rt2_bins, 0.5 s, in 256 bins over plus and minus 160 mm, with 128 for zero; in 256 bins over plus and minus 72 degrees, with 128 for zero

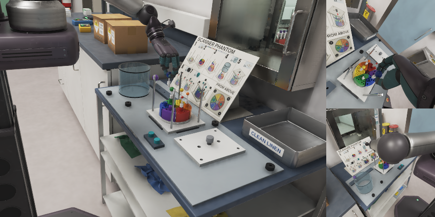R 499 81 974, 3 -5 -100, 27 -96 6, 18, tips 15 31 124, 24 64 125, 7 63 125, -10 43 56, -22 42 51. Base. Camera 48 -814 1317, 39 81 -44, 91 -41 6

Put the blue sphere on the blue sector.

0 120 119 103 128 128 127 246 128 128 128 128 128 128 128 128 128 128 128 128 128 128 128 128 128 128
